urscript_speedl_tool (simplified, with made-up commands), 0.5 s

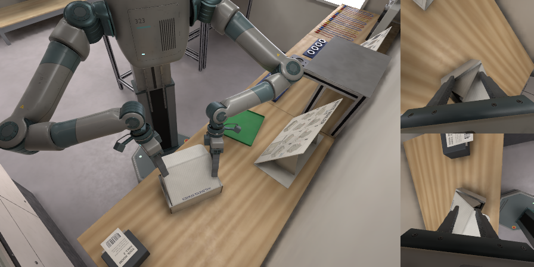R -117 747 403, 25 95 -17, -57 29 77, 52. L 92 844 466, 1 92 -40, 7 -40 -92, 78. Base. Camera 954, 3 79 61, 100 -4 0

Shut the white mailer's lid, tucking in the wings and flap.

right: speedl(in_tool([-0.130, 0.109, 0.068, -0.32, -0.07, 0.36]), a=5)
right: rq_move(255)
left: speedl(in_tool([0.002, -0.001, 0.000, 0.00, 0.00, 0.00]), a=5)
left: rq_move(97)
set_base([0.000, 0.000, -0.002])
